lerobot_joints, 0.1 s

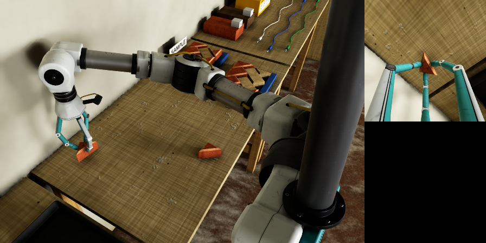R joints 95 15 -73 59 -102 101 107, 687 -13 68, 1 -1 -100, -42 91 -1, 27, tips 0 -18 200, 19 12 201, -17 11 201. Torso joints 233. Base. Camera 50 309 774, 43 -59 -69, -81 -59 0
{"j1.pos": 94.6, "j2.pos": 14.8, "j3.pos": -73.4, "j4.pos": 58.9, "j5.pos": -102.5, "j6.pos": 101.0, "j7.pos": 107.5, "grip.pos": 16, "thumb_x.pos": 0.0, "thumb_y.pos": -18.1, "thumb_z.pos": 199.7, "index_x.pos": 18.7, "index_y.pos": 11.7, "index_z.pos": 201.3, "middle_x.pos": -16.9, "middle_y.pos": 11.1, "middle_z.pos": 200.8, "t1.pos": 232.5, "forward.pos": 0.0, "left.pos": 0.0, "turn_left.pos": 0.0}

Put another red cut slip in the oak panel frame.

{"j1.pos": 95.9, "j2.pos": 23.9, "j3.pos": -73.7, "j4.pos": 73.1, "j5.pos": -97.2, "j6.pos": 104.1, "j7.pos": 112.2, "grip.pos": 7, "thumb_x.pos": 0.0, "thumb_y.pos": -2.9, "thumb_z.pos": 194.9, "index_x.pos": 2.6, "index_y.pos": 0.1, "index_z.pos": 195.7, "middle_x.pos": -1.0, "middle_y.pos": 1.2, "middle_z.pos": 195.1, "t1.pos": 232.4, "forward.pos": 0.0, "left.pos": 0.0, "turn_left.pos": 0.0}
